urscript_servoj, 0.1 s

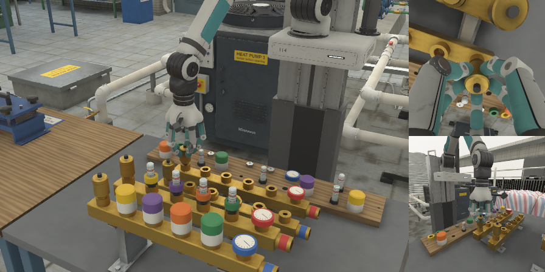R joints 16 52 86 0 41 107, 639 -167 138, 1 0 -100, -55 -84 0, 29, tips 0 -22 146, 21 -7 146, 13 18 146, -13 18 146, -21 -7 146. Torso joints 868. Base. Camera 1520 390 712, -78 -43 -45, -49 87 0
servoj([0.2851, 0.9161, 1.5064, 0.0074, 0.7130, 1.8594])
rq_move(209)
set_thumb([0.000, -0.022, 0.146])
set_index([0.021, -0.007, 0.146])
set_middle([0.013, 0.018, 0.146])
set_ring([-0.013, 0.018, 0.146])
set_little([-0.021, -0.007, 0.146])
set_torso([0.868])
set_base([0.000, 0.000, 0.0000])

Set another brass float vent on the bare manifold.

servoj([0.2852, 0.9187, 1.5070, 0.0022, 0.7099, 2.3214])
rq_move(233)
set_thumb([0.000, -0.013, 0.142])
set_index([0.009, -0.001, 0.140])
set_middle([0.004, 0.008, 0.139])
set_ring([-0.008, 0.009, 0.141])
set_little([-0.008, -0.003, 0.139])
set_base([0.000, 0.000, 0.0002])
